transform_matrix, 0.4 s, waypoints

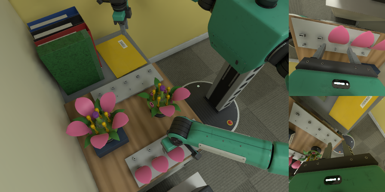R 518 -340 1087, -8 4 -100, -63 -77 2, 34. L 595 230 917, 0 0 -100, 100 0 0, 73. Base. Camera 799 349 1716, -24 -43 -87, -87 50 -1
right matrix: 0.770 -0.633 -0.078 0.518 -0.632 -0.774 0.043 -0.340 -0.087 0.016 -0.996 1.087; gripper: 0.034
left matrix: -0.001 1.000 -0.001 0.595 1.000 0.001 0.005 0.230 0.005 -0.001 -1.000 0.917; gripper: 0.073
base: 0.000 0.000 0.000

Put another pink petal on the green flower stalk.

right matrix: 0.770 -0.633 -0.078 0.518 -0.632 -0.774 0.042 -0.340 -0.087 0.017 -0.996 1.087
left matrix: -0.001 1.000 0.003 0.595 1.000 0.001 -0.002 0.230 -0.002 0.003 -1.000 0.901
